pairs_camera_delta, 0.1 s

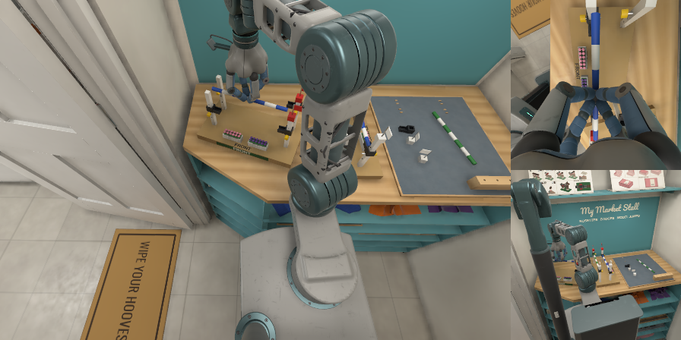R -21 -224 673, 1 50 86, 92 -35 19, 9, tips 0 -15 156, 13 0 156, 0 13 155, -15 0 156. Base. Camera 673, 0 -50 -87

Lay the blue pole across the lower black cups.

position x=-2 y=+27 z=+37 rotation rx=+0.0 ry=-0.7 rz=-0.2 grip=-9 thumb thumb_x=+0 thumb_y=+5 thumb_z=-3 index index_x=-9 index_y=+0 index_z=-5 middle middle_x=+0 middle_y=-8 middle_z=-4 ring ring_x=+8 ring_y=+0 ring_z=-4 | base forward=+0 left=+0 turn_left=+0.0
